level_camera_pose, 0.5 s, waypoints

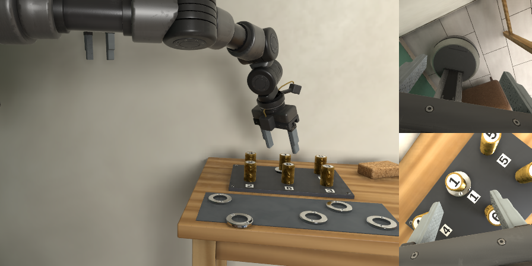R 227 225 911, 32 90 29, 68 -1 -74, 72. L -300 -11 1058, 0 100 0, 71 0 -70, 110. Camera 319, 0 21 98, 100 -1 0
R557556478532590529568499426072 L425497515500600500571500430110

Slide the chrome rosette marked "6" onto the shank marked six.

R532560433524595522568500426072
